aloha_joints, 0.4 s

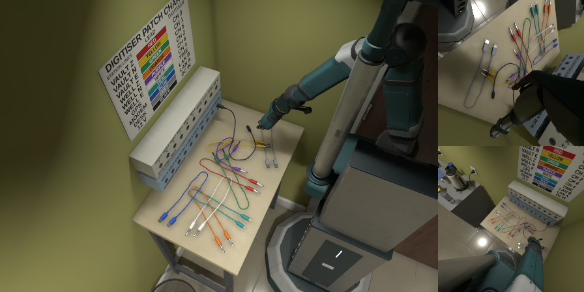R joints -84 14 134 2 -96, 139 437 1024, 64 39 -66, -77 30 -57, 64, tips 15 -7 124, 15 100 125, 6 43 74. Torso joints 713. Base. Camera -654 192 2004, 49 29 -82, 46 -89 -4
[-1.471, 0.244, 2.347, 0.029, -1.683, 0.67, 0.015, -0.007, 0.124, 0.015, 0.100, 0.125, 0.006, 0.043, 0.074, 0.713, 0.000, 0.000, 0.000]

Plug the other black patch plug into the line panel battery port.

[-1.466, 0.259, 2.341, 0.006, -1.656, 0.72, 0.015, -0.005, 0.123, 0.015, 0.100, 0.125, 0.006, 0.043, 0.074, 0.713, 0.000, 0.000, 0.000]
